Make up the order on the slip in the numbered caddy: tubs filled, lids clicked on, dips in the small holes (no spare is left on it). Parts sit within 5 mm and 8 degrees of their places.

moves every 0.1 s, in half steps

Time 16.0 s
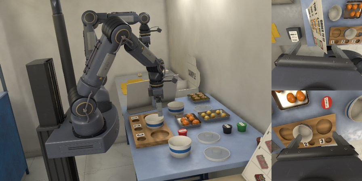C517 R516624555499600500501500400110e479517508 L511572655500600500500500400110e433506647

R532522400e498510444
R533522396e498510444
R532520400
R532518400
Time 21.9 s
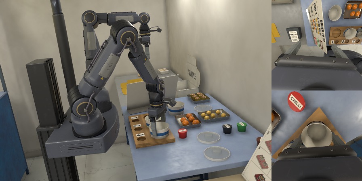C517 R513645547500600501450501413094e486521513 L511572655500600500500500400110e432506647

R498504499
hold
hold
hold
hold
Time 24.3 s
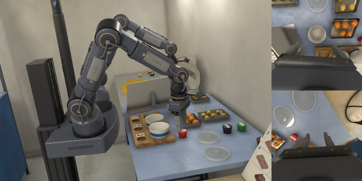C517 R536623502500600501450501413049e474518488 L544618622500600500500500400110e478517632

R538494416 L501596498
R529496439 L500574500
R515498469 L497542500
R504498491
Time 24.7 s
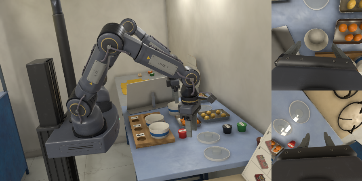C517 R543623489500600501450501413049e476522484 L544634622500600500500500400110e486522630

hold
hold
L499498502
hold
hold
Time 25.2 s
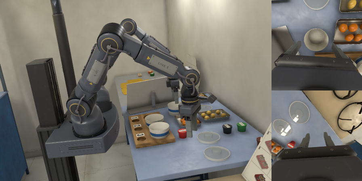C517 R543623489500600500450501413049e476522484 L544634622500600500500500400110e486522630

L498496503
hold
hold
hold
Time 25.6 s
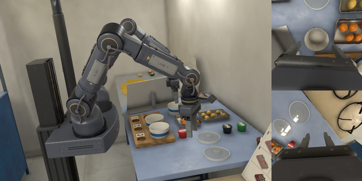C517 R543623489500600500450501413049e476522484 L544634622500600500500500400110e486522630

L500522500500502500500
L500542500
L499548502
L497542500
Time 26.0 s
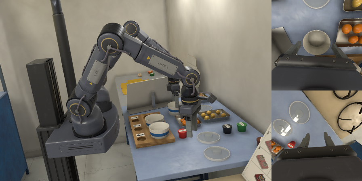C517 R543623489500600500450501413049e476522484 L544641622500600500500500400110e490525630

L497538500
L497534500
L499522502
hold
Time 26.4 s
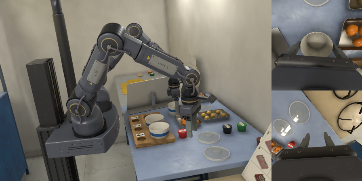C517 R543623489500600500450501413049e476522484 L544647622500600500500500400110e493529629

L500498500500500500500
L498498499500500500481
hold
L497498500
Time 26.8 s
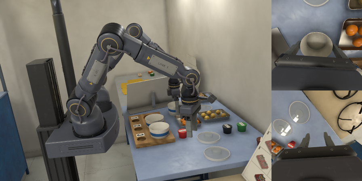C517 R543623489500600500450501413049e476522484 L544647622500600500500500400109e493529629

hold
hold
hold
hold
hold
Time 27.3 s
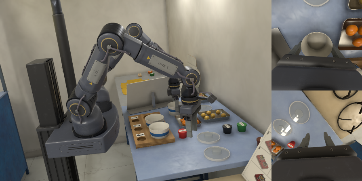C517 R543623489500600500450501413049e476522484 L544647622500600500500500400095e493529629

L490470497500502500500
L475444490500508500500
L446446476500520500500
L415470464500530500500
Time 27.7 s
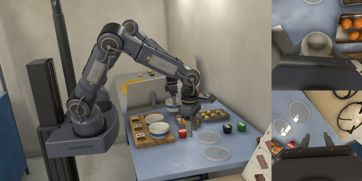C517 R542623489500600500450501413049e476522484 L539639620500600500493500400094e487523630

L398486457500538500500
L395494454499540502500
L398496454499538502500
L399496455500538500500
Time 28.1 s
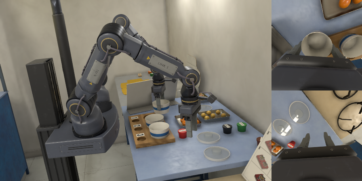C517 R543623489500600500450501413049e476522484 L519638611500600500467500406094e477515629

L414496463500532500500
L432498471499524502500
L464498484499514502500
L486498495
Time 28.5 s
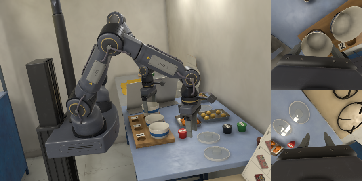C517 R542623489500600500450501413049e476522484 L505637604500600500451500413094e471512627

hold
hold
L500512500
L500522500
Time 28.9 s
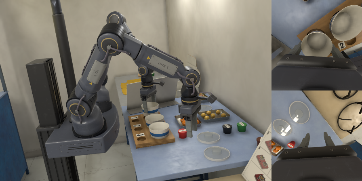C517 R542623489500600500450501413049e476522484 L505638604500600500450500413094e472512627

L499528502
L499526502
L497526500
L497522500501500498516
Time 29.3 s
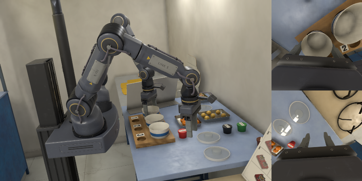C517 R543623489500600500450501413049e476522484 L505644604500600500450500413094e477515624

hold
L499504502
hold
hold
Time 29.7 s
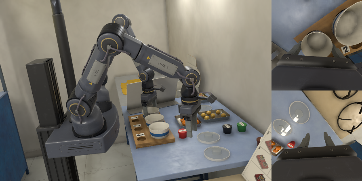C517 R542623489500600500450501413049e476522484 L505645604500600500450500413099e479515623

hold
L497498500
hold
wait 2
L500462500497498500500
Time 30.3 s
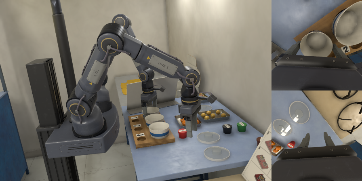C517 R543623489500600500450501413049e476522484 L505645604500600500450500413110e478515623

L503422502494498501500
L513396509493498500500
R497498500 L524396517494498498460
L550408530494500498460
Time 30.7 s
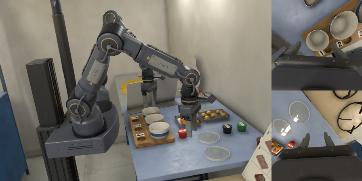C517 R542623489500600500450501413049e476522484 L508628606501600496451497413110e464509634

L572430547497502498460
L587460557
L597478564500502497460
L597490564500502497460
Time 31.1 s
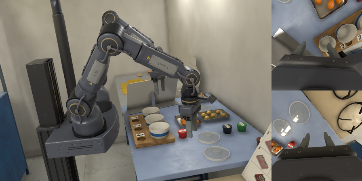C517 R543623488500600500450501413049e476522484 L525617617502600494450496413068e465511638

L598494563501500498471
L601500562
L599504561503500500500
L597510564503502500500
